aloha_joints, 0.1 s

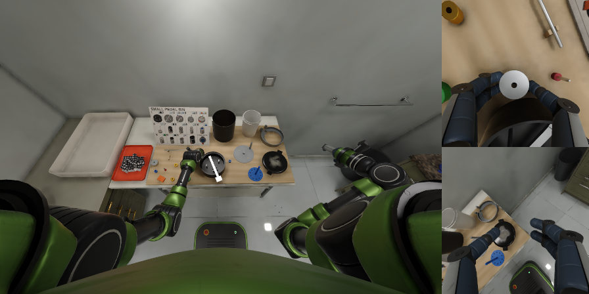R joints 58 2 131 61 -100 92, 425 -501 1242, 56 -26 -79, -63 -75 -20, 50, tips 0 -34 146, 12 33 147, -12 33 147. L joints -8 7 71 10 -37 143, 576 172 880, 14 22 -97, 83 -56 -1, 39, tips 0 27 145, 12 -28 147, -12 -29 146. Torso joints 830. Base. Head 0 58. Camera 102 -1 1822, 53 0 -85, 0 -100 0
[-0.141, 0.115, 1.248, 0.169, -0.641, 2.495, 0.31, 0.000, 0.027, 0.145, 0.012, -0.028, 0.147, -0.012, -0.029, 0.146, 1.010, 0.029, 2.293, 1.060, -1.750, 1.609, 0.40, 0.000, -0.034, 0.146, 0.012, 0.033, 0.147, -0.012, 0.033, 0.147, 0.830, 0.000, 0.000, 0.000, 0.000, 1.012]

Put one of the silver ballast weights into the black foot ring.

[-0.133, 0.097, 1.329, 0.200, -0.701, 2.456, 0.19, 0.000, 0.007, 0.138, 0.012, -0.010, 0.142, -0.012, -0.011, 0.141, 1.011, 0.029, 2.294, 1.060, -1.750, 1.608, 0.40, 0.000, -0.034, 0.145, 0.012, 0.033, 0.147, -0.012, 0.033, 0.147, 0.830, 0.000, 0.000, 0.000, 0.000, 1.012]
